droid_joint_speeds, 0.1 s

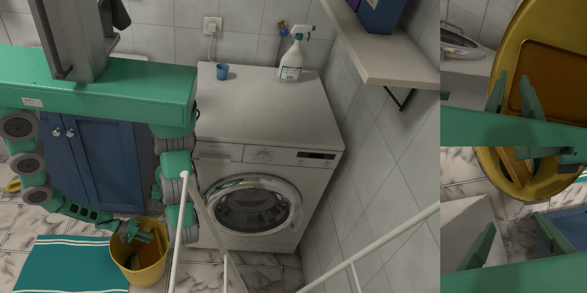R joints -21 -37 3 110 31 -88 36, 188 -142 351, 1 10 -100, -16 98 10, 76. L joints -60 -7 -12 55 139 -45 -35, 65 -112 246, -4 -91 -42, -20 42 -88, 26. Torso joints 20. Base. Camera -721 -389 1667, 72 1 -69, 9 -99 8

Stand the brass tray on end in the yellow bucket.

[-0.01, 0.00, 0.00, 0.00, 0.00, 0.00, 0.01, 0.27, 0.23, -0.78, 0.24, 1.10, -0.99, 0.14, 0.93, 0.40, 0.000, 0.000, 0.000, 0.00]
